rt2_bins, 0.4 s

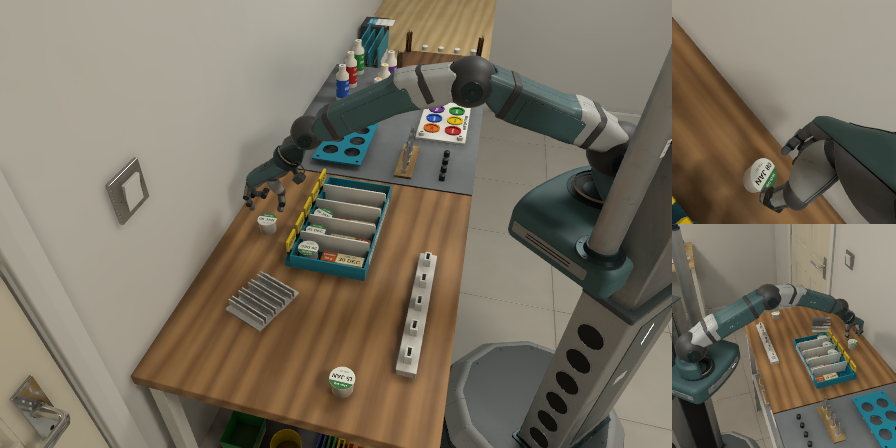R 549 578 76, 1 -1 -100, 64 76 -1, 36, tips 15 12 124, 16 82 126, 6 43 75. Base. Camera -370 969 866, 63 -41 -65, -55 -83 -1

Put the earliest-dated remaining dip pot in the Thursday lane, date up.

0 128 128 121 128 128 128 160 128 128 128 128 128 128 128 128 128 128 128 128
